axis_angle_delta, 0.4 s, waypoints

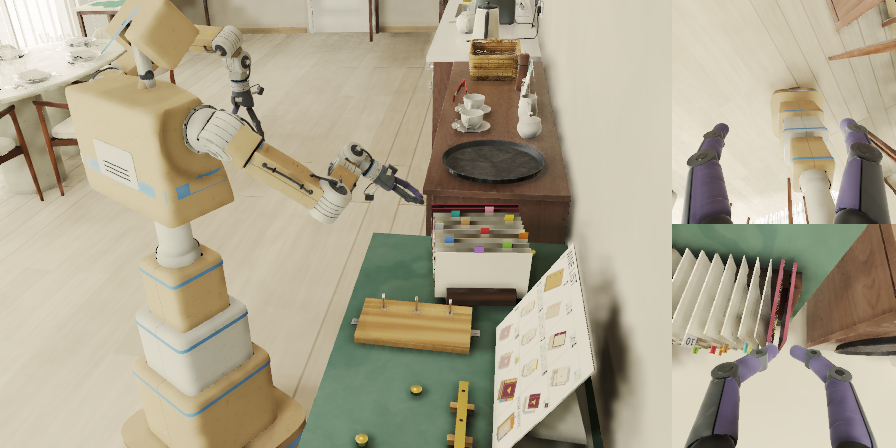R 532 -477 186, 53 -62 -58, 75 66 -1, 13, tips 0 -15 146, 0 14 147. L 394 111 304, 0 0 -100, 0 -100 0, 126, tips 0 75 146, 0 -74 147. Base. Camera -790 -1430 1007, 63 61 -48, 68 -73 -6

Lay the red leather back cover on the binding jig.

right position: 0.4 -0.2 -0.4; rotation: 0.52 0.21 -0.83 4.4; gripper: 1.3; thumb: 0.0 0.0 -0.1; index: 0.0 0.0 0.0
left position: 0.0 0.0 0.0; rotation: -0.94 -0.32 0.07 0.1
base: 0.0 0.0 0.0
